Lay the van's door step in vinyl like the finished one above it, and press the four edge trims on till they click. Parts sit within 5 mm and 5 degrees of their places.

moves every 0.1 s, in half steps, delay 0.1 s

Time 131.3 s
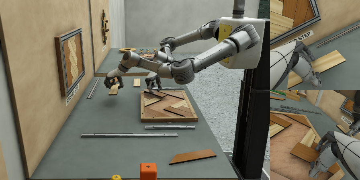C519 R531635628514598483427499431026t515521622i517578624m507548569r489546560e564579740 L467625624500598521600500500027t515480623i517423624m507452568r489454560e559581553

R504508502496500498500
R504512502
R502510502
R502506500
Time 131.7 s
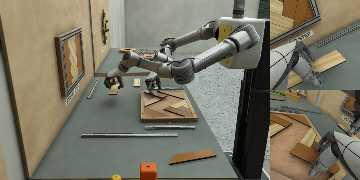C519 R531637628516597482427499431026t515521622i517578624m507548569r489546560e566581741 L467625624500598521600500500027t515480623i517423624m507452568r489454560e559581553

R502506500
R500506500
R498502502
R496498502
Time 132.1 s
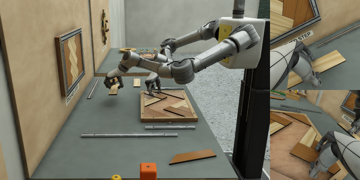C519 R531639628516597482427499431026t515521622i517578624m507548569r489546560e566581740 L467625624500598521600500500027t515480623i517423624m507452568r489454560e559581553

hold
hold
hold
Rt501507499i501494498 L510498496500502500500
R502500500t500499500i500499500 L516498495500504500500
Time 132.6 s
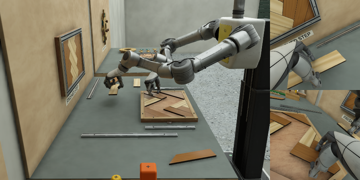C519 R530638628516597482427499431026t515521622i517578624m507548569r489546560e566581740 L467625624500598521600500500027t515480623i517423624m507452568r489454560e559581553

Ri500501500 L526498491500506500500
R504496500 L532496491500508500500
R504490500t499497501i499505500m500499503r500499503 L536498489500508500500
R502480500t499495503i499507501m500499506r500499506 L534498489500508500500
